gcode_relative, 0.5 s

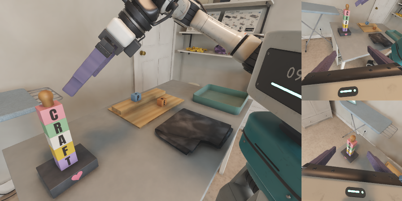R 575 -93 1140, 71 1 -71, 2 -100 1, 128. L 420 324 1052, 29 -82 -50, -80 -49 33, 128. Base. Camera 404 257 1254, 1 -90 -44, -100 -2 2

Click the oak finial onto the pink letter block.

T1 G91 G1 X-34.9 Y-0.3 Z16.2
